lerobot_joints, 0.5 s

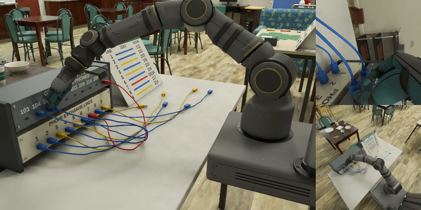R joints 9 50 30 68 25 38 -117, 645 188 988, 54 5 -84, -9 100 1, 7, tips 16 26 104, 13 53 106, 6 38 53. Torso joints 571. Base. Camera 48 768 1312, 37 -84 -39, -91 -40 0
{"j1.pos": 9.3, "j2.pos": 49.6, "j3.pos": 29.7, "j4.pos": 68.1, "j5.pos": 25.2, "j6.pos": 38.3, "j7.pos": -117.3, "grip.pos": 8, "thumb_x.pos": 15.7, "thumb_y.pos": 26.2, "thumb_z.pos": 103.9, "index_x.pos": 12.9, "index_y.pos": 53.3, "index_z.pos": 105.7, "middle_x.pos": 5.8, "middle_y.pos": 37.5, "middle_z.pos": 52.7, "t1.pos": 571.4, "forward.pos": 0.0, "left.pos": 0.0, "turn_left.pos": 0.0}

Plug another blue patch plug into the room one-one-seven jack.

{"j1.pos": 27.2, "j2.pos": 26.9, "j3.pos": 40.1, "j4.pos": 102.5, "j5.pos": 38.3, "j6.pos": 24.4, "j7.pos": -122.1, "grip.pos": 16, "thumb_x.pos": 13.2, "thumb_y.pos": 21.6, "thumb_z.pos": 104.0, "index_x.pos": 12.8, "index_y.pos": 57.3, "index_z.pos": 104.8, "middle_x.pos": 4.8, "middle_y.pos": 36.8, "middle_z.pos": 61.1, "t1.pos": 571.5, "forward.pos": -0.2, "left.pos": 0.0, "turn_left.pos": 0.0}
